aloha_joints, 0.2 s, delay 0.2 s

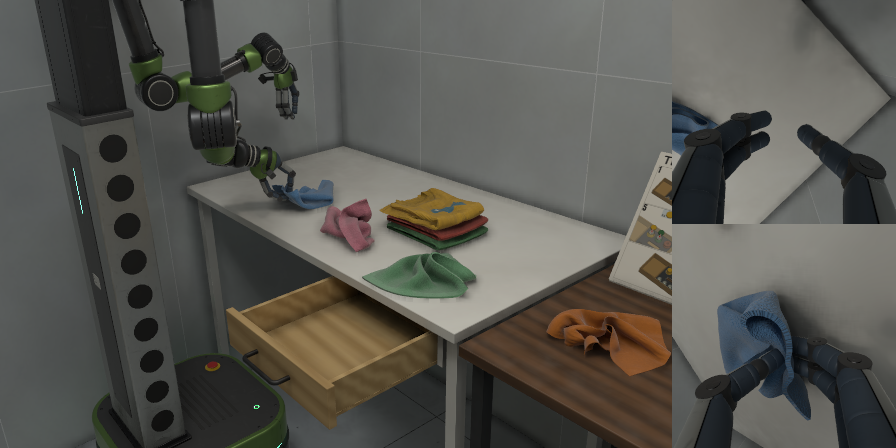R joints -61 -13 84 -77 -70 -72, 383 -24 828, 52 -8 -85, -81 25 -52, 2, tips 0 -8 142, 12 11 145, -12 11 146. L joints -9 3 106 -29 -69 -138, 564 200 993, 16 2 -99, 85 51 15, 26, tips 0 22 145, 12 -21 147, -12 -21 147. Torso joints 760. Base. Camera -584 -1572 1479, 55 74 -38, 79 -61 -5
[-0.159, 0.045, 1.854, -0.499, -1.198, -2.412, 0.20, 0.000, 0.022, 0.145, 0.012, -0.021, 0.147, -0.012, -0.021, 0.147, -1.069, -0.224, 1.462, -1.342, -1.225, -1.254, 0.02, 0.000, -0.008, 0.142, 0.012, 0.011, 0.145, -0.012, 0.011, 0.146, 0.760, 0.000, 0.000, 0.000]

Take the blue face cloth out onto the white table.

[-0.159, 0.045, 1.855, -0.499, -1.198, -2.412, 0.21, 0.000, 0.022, 0.145, 0.012, -0.020, 0.147, -0.012, -0.021, 0.146, -1.084, -0.224, 1.447, -1.344, -1.235, -1.235, 0.00, 0.000, 0.009, 0.134, 0.012, -0.004, 0.139, -0.012, -0.004, 0.139, 0.760, 0.000, 0.000, 0.000]
